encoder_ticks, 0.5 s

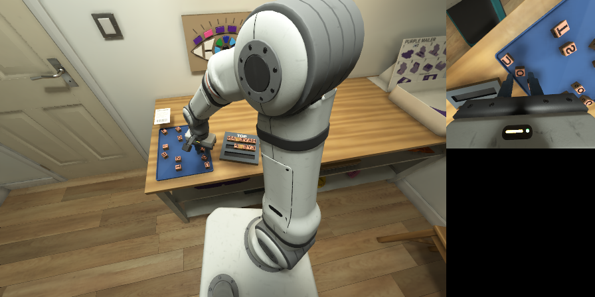R joints -38 15 125 0 40 -125, 383 253 61, 0 0 -100, 29 96 0, 32. Torso joints 397. Camera -3 152 620, 59 2 -80, 3 -100 0
1614,2222,3466,2047,2500,627,32,397

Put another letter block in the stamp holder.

1618,2260,3480,2046,2449,629,32,397
